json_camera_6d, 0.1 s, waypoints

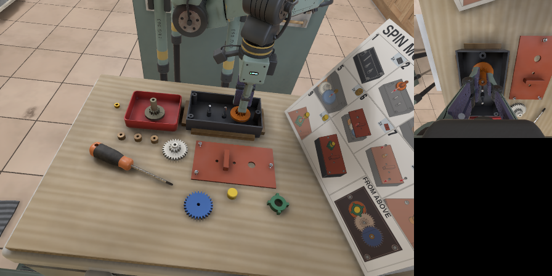R 89 -87 637, -7 63 78, -8 77 -63, 13. Base. Camera 516, 7 -63 -78
{"arm": {"position": [0.089, -0.087, 0.637], "rotation": [0.994, 0.107, 0.004, -0.080, 0.771, -0.632], "gripper": 0.013}, "base": [0.000, 0.000, 0.000]}

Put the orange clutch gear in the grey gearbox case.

{"arm": {"position": [0.088, -0.078, 0.648], "rotation": [0.995, 0.100, 0.009, -0.072, 0.771, -0.633], "gripper": 0.008}, "base": [0.000, -0.001, 0.000]}
